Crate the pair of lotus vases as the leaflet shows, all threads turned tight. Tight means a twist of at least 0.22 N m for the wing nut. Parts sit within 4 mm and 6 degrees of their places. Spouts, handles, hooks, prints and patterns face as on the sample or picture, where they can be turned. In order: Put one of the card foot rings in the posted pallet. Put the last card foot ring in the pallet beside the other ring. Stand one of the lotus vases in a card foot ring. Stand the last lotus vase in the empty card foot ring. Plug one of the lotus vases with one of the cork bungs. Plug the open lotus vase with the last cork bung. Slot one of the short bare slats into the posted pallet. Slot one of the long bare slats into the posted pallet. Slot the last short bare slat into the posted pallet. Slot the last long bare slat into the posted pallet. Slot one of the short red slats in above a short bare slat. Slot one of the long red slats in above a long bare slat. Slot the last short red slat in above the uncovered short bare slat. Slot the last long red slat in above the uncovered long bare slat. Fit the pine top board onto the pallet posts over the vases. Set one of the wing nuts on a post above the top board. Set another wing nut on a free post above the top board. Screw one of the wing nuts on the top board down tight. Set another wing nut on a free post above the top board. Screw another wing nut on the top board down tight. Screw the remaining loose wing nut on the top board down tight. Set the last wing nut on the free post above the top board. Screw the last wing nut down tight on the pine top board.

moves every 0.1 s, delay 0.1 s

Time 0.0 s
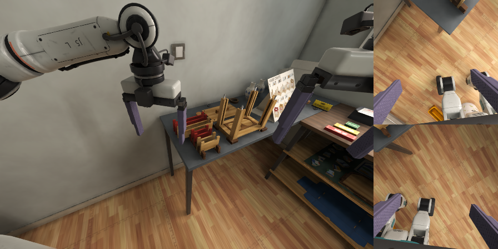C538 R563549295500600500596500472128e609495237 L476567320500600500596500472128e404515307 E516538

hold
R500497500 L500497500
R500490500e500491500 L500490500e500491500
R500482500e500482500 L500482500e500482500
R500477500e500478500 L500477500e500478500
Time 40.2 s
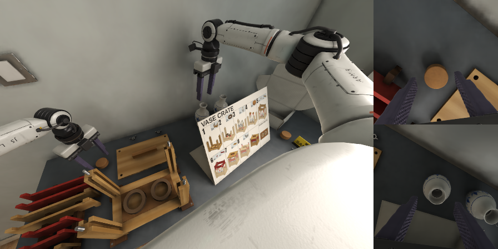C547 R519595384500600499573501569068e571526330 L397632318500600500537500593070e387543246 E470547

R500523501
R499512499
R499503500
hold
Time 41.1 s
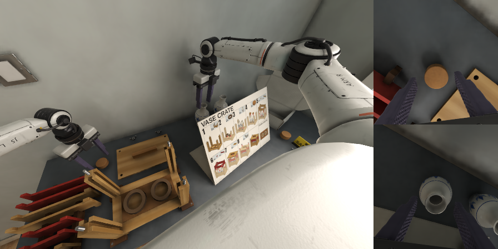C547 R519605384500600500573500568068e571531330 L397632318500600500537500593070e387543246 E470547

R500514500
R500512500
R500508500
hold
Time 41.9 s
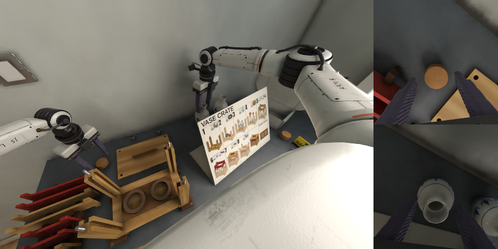C547 R519611384500600500573500568068e570533331 L397632318500600500537500593070e387543246 E470547

hold
hold
hold
hold
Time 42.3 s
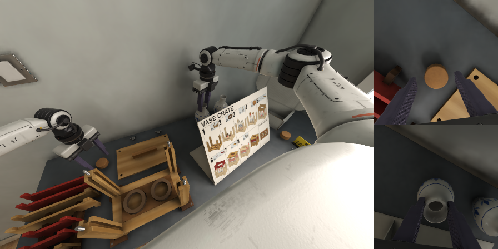C547 R519611384500600500573500568040e570533330 L397632318500600500537500593070e387543246 E470547

R500500500500500500491
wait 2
R500487500
R499474499
R490466492
R481468482500501500500e499485499
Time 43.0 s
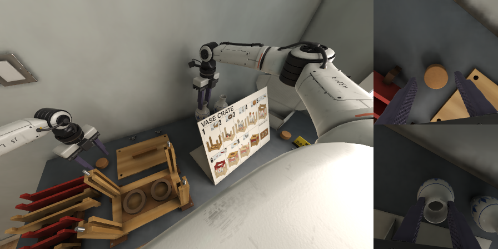C547 R518604384500600500573500568040e571530330 L397632318500600500537500593070e387543246 E470547

R471476473e495485500
R464485467500501500500e491490501
R460490463e486492502
R459490463
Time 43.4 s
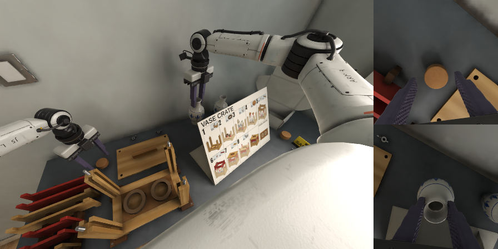C547 R505595371500600501574499567040e567525331 L397632318500600500537500593070e387543246 E470547

R460489463499501500500
R460489463
R460489464500501501500e476491501
R461490464e473490500
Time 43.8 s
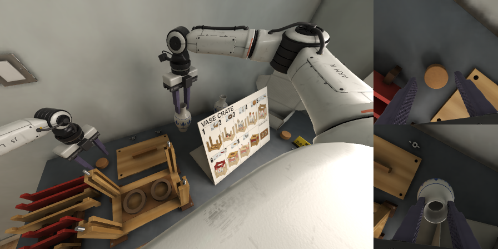C547 R487590355501600500575500566040e557522332 L397632318500600500537500593070e387543246 E470547

R461490463e470491499
R460489463500501500500
R460489463
R460489464
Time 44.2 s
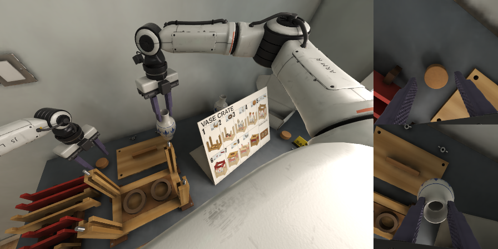C547 R469586339501600501576499565040e542518331 L397632318500600500537500593070e387543246 E470547

R460489464499501501500e463492491
R460490463e462490488
R463490461
R468490458500501500500
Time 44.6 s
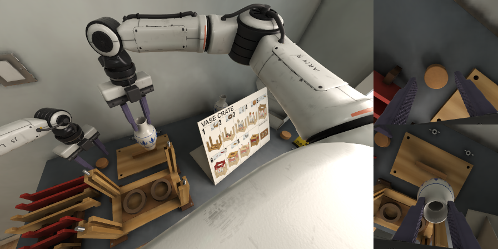C547 R452582323500600500577500564040e525515326 L397632318500600500537500593070e387543246 E470547

R477492454
R486494449
R498496446500501501500
R507498446e493490493
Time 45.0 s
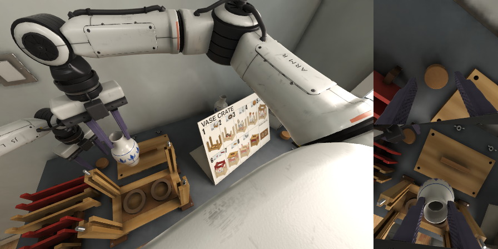C547 R443579302500600500577500563040e515512321 L397632318500600500537500593070e387543246 E470547

R512501448e494490493
R513506452e492494493
R509521467499501499500
R504533484
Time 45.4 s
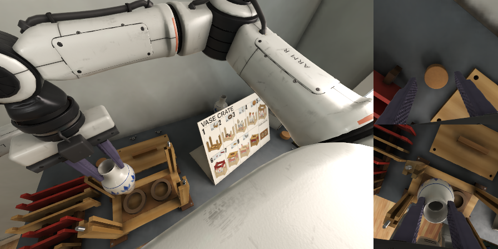C547 R447582280500600500578500563040e512510318 L397632318500600500537500593070e387543246 E470547

R502533495
R501524500
R500512501
hold
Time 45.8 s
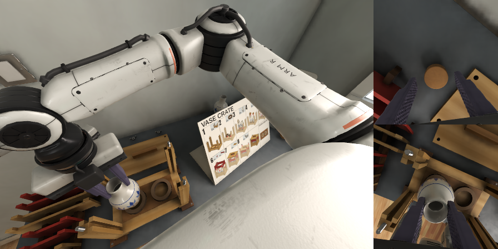C547 R448594278500600500579500562040e510516319 L397632318500600500537500593070e387543246 E470547

R500499500
hold
hold
R500501500
R499504500
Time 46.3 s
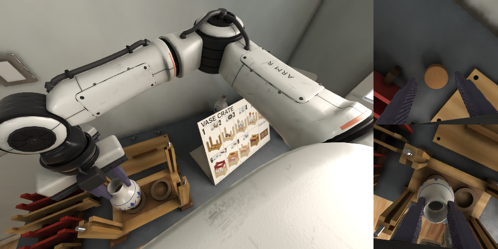C547 R448595278500600500579500562040e510516319 L397632318500600500537500593070e387543246 E470547

R500506500
R500507500
R500508500
R500508500
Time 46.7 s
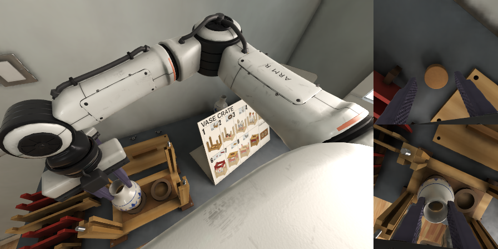C547 R448598278500600500579500562040e509518319 L397632318500600500537500593070e387543246 E470547

R500507500
R500507500
R500507500
R500507500e499500499
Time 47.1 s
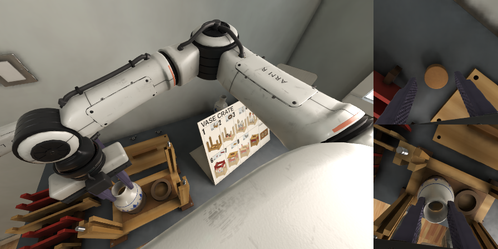C547 R448602278500600500579500562040e509520319 L397632318500600500537500593070e387543246 E470547

R500504500
hold
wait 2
R500502500500500500520
hold
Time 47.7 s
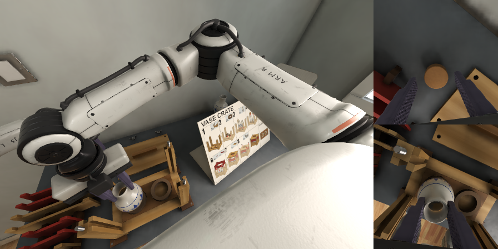C547 R448603278500600500578500562040e509520319 L397632318500600500537500593070e387543246 E470547

hold
hold
hold
hold
R500492500
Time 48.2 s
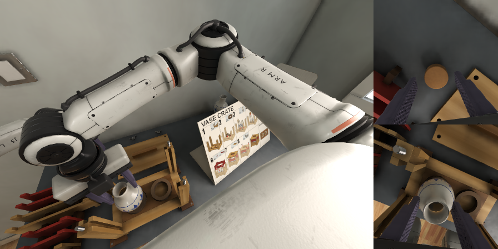C547 R448603278500600500579500562060e509520319 L397632318500600500537500593070e387543246 E470547

R500480500
R500467500
R500457500500501500500
R503452503500502500508
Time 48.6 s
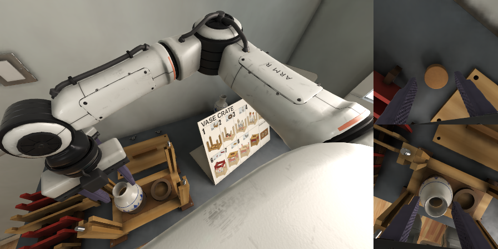C547 R448592278500600500579500562060e510514318 L397632318500600500537500593070e387543246 E470547

R508452509500502500500e515475500
R516464519500502500500
R525483532500502500500
R531498540500502500500
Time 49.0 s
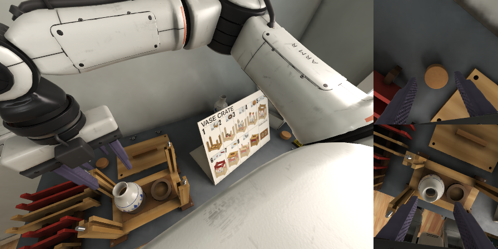C547 R453575284499600500581500559068e521507322 L397632318500600500537500593070e387543246 E470547

R533505542500502499500
R533507541500502499500
R533507540e543507511
R534506541501502499500e543506508
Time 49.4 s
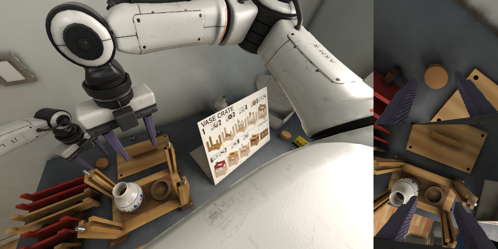C547 R468577302499600499582501557068e541511329 L397632318500600500537500593070e387543246 E470547

R533506542e542509506
R533506541500502499500e540510503
R533506541500502500500e539509500
R533506541500502500500
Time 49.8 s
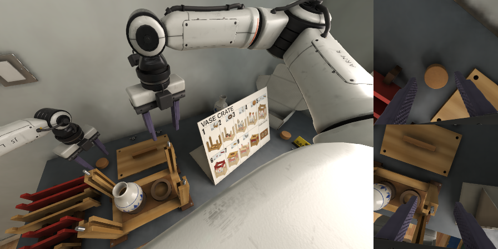C547 R482579320500600500584500555068e559515330 L397632318500600500537500593070e387543246 E470547

R533506541
R533507541501502499500
R533506541
R533506541501502499500
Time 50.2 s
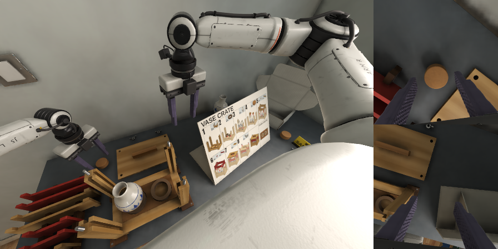C547 R497582338500600500585500552068e573520328 L397632318500600500537500593070e387543246 E470547

R533506542500502500500e520505494
R532506541500502500500e518503494
R532505541501502500500
R533506541501502499500
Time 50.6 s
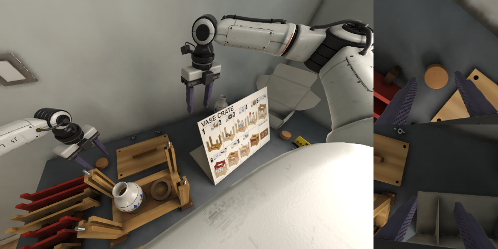C547 R512585356499600499587501550068e581523326 L397632318500600500537500593070e387543246 E470547

R533506541501502499500
R533506541501502500500
R533505542501502500500
R532506542e495500502
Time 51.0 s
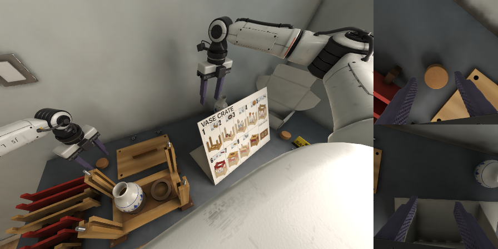C547 R527588374500600499588501547068e583526325 L397632318500600500537500593070e387543246 E470547

R532506541501501500500
R532505541501502500500
R532506542501502499500
R528510537501502499500
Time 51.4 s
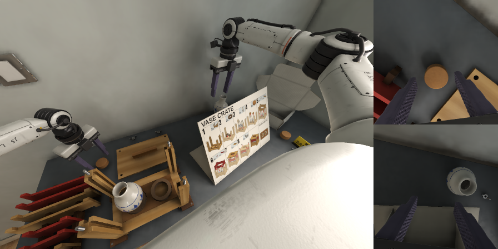C547 R542590392499600499589501545068e577526328 L397632318500600500537500593070e387543246 E470547

R521518528
R513522518501501500500
R504522509
R500516503501501499500
